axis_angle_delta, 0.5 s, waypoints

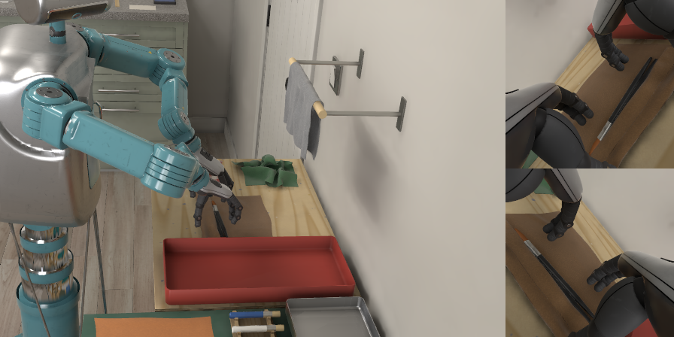R 451 -104 46, 0 0 -100, 97 25 0, 79, tips 15 0 125, 21 94 126, 4 94 126. L 443 25 45, 0 0 -100, -97 23 0, 70, tips 15 -4 124, 21 -89 125, 4 -89 125. Base. Camera 262 -1662 1019, 15 87 -46, 99 -14 8

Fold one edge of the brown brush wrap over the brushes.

right position: -0.1 0.1 -2.1; thumb: 0.0 0.1 0.0; index: 0.0 0.0 0.0; middle: 0.0 -0.1 0.0
left position: -0.1 0.0 -2.1; gripper: 7.0; thumb: 0.0 0.0 0.0; index: 0.0 0.0 0.0; middle: 0.0 0.0 0.0
